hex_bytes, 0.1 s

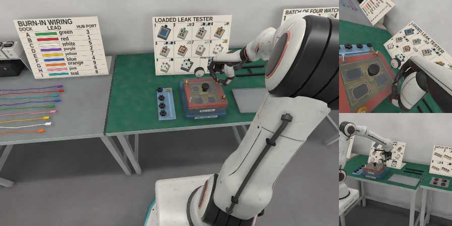R 237 576 616, -1 100 0, -58 -1 81, 4, tips 25 48 154, 25 83 157, 9 64 89, -14 60 80, -31 59 72. Base. Head -6 54. Camera 673, 0 81 59, 100 0 0

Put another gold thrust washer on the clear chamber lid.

800800800800800800FFF7FC7F080E7FF81180B800800800800800800800800800800800800800800
